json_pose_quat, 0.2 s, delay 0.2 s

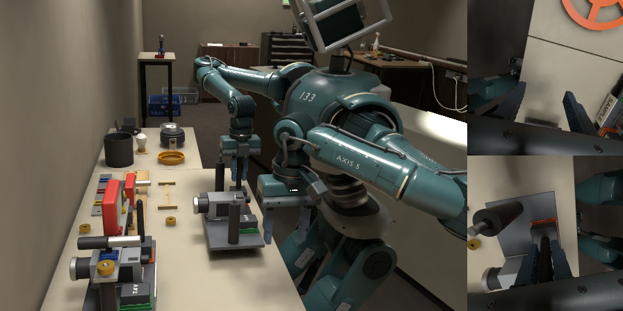R 256 -82 135, 0 1 -100, -100 -6 0, 19. L 249 359 203, 0 1 -100, 100 2 0, 57. Base. Camera 480 1034 628, -17 -92 -35, -99 17 4
{"right": {"position": [0.256, -0.082, 0.135], "rotation": [0.002, -0.727, 0.687, 0.003], "gripper": 0.019}, "left": {"position": [0.249, 0.359, 0.203], "rotation": [0.002, -0.699, -0.715, -0.004], "gripper": 0.057}, "base": [0.000, 0.000, 0.000]}

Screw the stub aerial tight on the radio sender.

{"right": {"rotation": [0.002, -0.715, 0.699, 0.003], "gripper": 0.013}}
